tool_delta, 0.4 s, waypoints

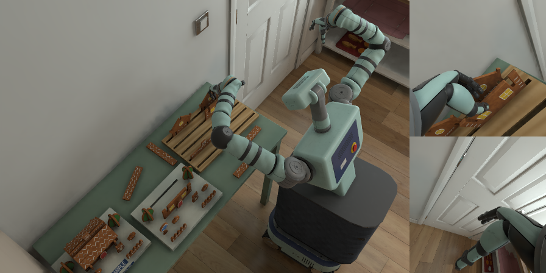R 466 1353 1448, 0 100 0, -41 0 91, 81, tips 13 -10 103, 18 89 104, 3 90 105. L -1 1542 1242, 1 100 0, 74 -1 -68, 20, tips 12 -23 105, 18 -56 106, 4 -55 105. Base. Camera 1647, -3 83 55, 100 4 0

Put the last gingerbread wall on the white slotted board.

R500500500500500500500 L499499532501500500501t500500500m500500500 B500500500
